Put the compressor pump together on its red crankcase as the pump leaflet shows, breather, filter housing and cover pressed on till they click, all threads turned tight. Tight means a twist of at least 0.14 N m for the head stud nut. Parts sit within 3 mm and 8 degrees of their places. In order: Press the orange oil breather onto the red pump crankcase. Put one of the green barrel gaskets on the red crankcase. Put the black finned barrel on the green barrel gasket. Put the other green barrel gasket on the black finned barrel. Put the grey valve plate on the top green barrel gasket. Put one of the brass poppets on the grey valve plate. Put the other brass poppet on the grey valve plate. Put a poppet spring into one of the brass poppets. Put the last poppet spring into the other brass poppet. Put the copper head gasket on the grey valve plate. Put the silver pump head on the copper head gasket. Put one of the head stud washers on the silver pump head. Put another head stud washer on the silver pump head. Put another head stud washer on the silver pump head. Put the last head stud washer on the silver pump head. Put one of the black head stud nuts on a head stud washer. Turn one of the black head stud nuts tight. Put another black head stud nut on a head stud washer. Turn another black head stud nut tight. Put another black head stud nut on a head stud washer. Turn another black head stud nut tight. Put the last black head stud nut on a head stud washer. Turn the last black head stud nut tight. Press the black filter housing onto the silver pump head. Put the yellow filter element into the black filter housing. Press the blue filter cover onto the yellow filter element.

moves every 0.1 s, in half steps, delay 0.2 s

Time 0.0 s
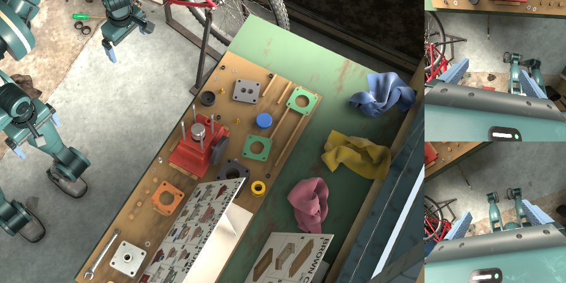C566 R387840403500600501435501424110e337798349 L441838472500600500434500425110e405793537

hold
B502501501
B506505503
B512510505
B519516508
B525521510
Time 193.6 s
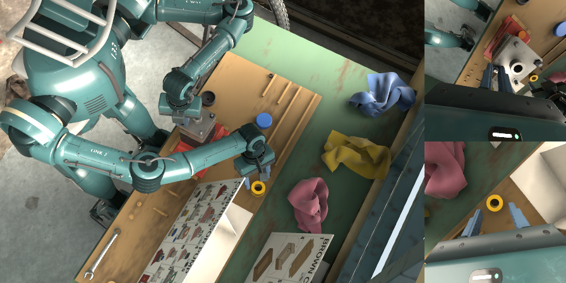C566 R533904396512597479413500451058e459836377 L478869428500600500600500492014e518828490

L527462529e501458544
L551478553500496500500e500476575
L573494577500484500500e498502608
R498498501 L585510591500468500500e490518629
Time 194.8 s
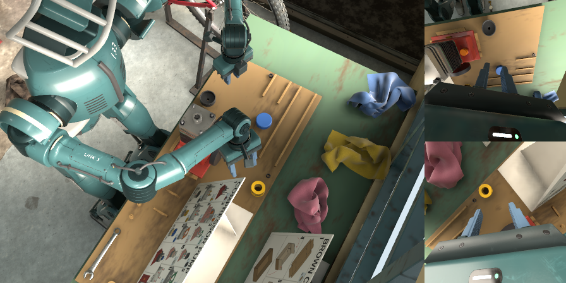C566 R517885402512597480415500447058e453821362 L519873469500600500570501571025e505829544

R392416471509478513500 L581578577502480499500
R388422462509474513500 L580586573
R389434453511474512500 L570592563
R387442445511474512500 L561596554
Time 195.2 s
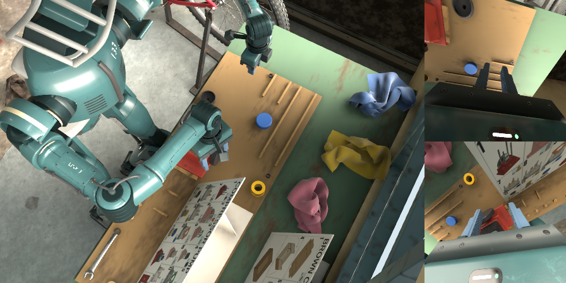C566 R496867398509599487424498435058e439813347 L536888485499600500551500586025e500833551

R386450436511474512500 L543584536
R388458430511476512500 L524566518
R388468422510478509500 L509536505
R389478418508480507500
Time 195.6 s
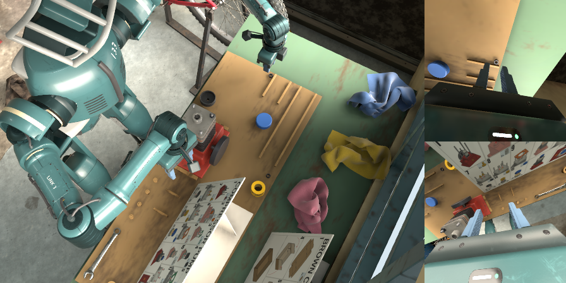C566 R472855386504600495438499422058e418812331 L547906495499600501551500586025e500836550

R390490414506486506500 L501500498
R393504411505492506500
R398522408
R404540410501498502500
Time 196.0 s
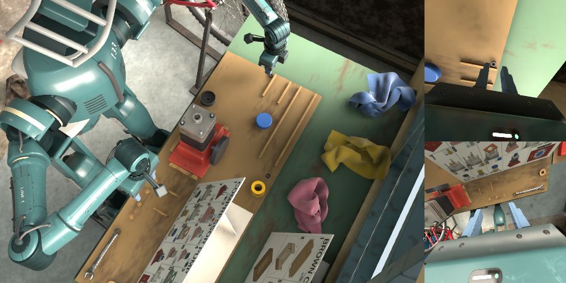C566 R450851369501600501448501415058e389818323 L548909496500600500551500586025e500837550

R419562423
R437578439
R462578461
R481566481
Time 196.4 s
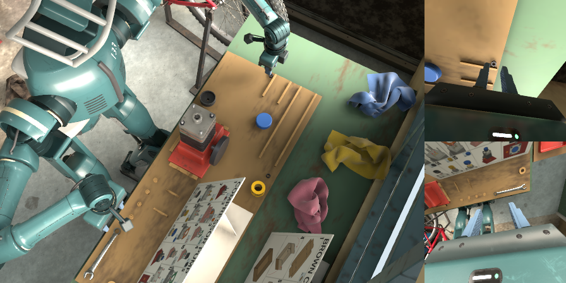C566 R432861352500600502449502414058e361826326 L548909496500600500551500586025e500837550

R494538494
hold
hold
R500500500
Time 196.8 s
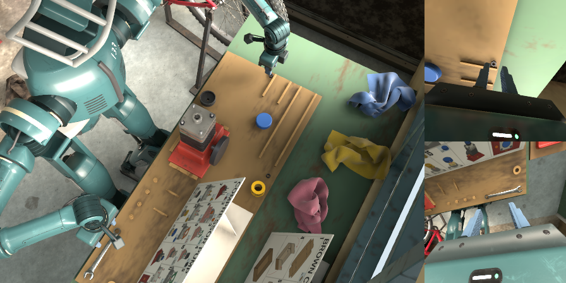C566 R428872348500600502449501414058e356827328 L548909496500600500551500586025e500837550

L501504498
L499524498498494499500
L497544497498490501500
L499546498498492501500
L501534498
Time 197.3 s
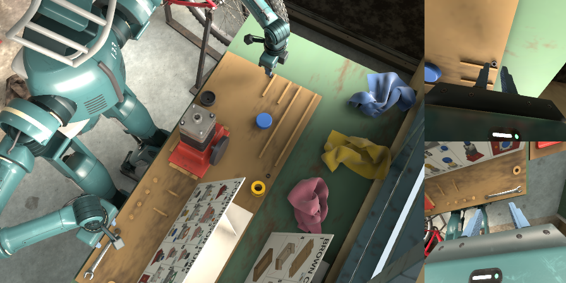C566 R428872348500600501449501414058e356827328 L548913495500600500549500587025e500838549

L500518500
hold
hold
L500500500501500498475
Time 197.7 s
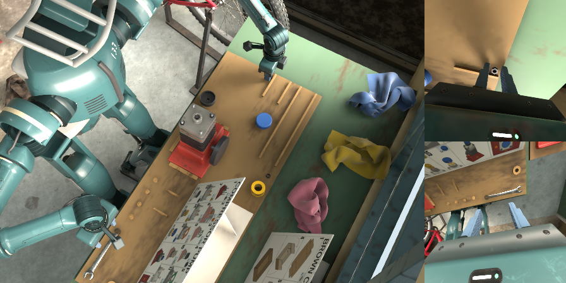C566 R428872348500600501449501414058e356827328 L548919495500600499547501588025e501840548

hold
L500500500500500500500
hold
hold
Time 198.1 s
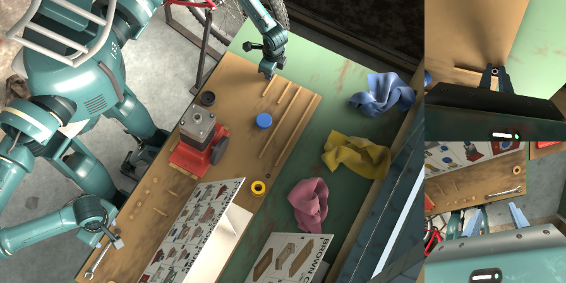C566 R428872348500600501449501414058e356827328 L548919495500600499547501588013e501840549

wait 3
L500474500500498500500
L498446499500492500500
R500500500 L490416493500472500500
L478402483500448500500
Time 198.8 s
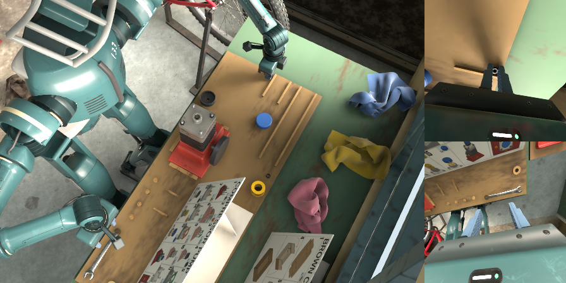C566 R428872348500600501449501414058e356827328 L548915495500600499546501589012e500838550

L466392469500428500500
L455394461499416502500
L449406455499410502500e508476494
L448418453499408502500
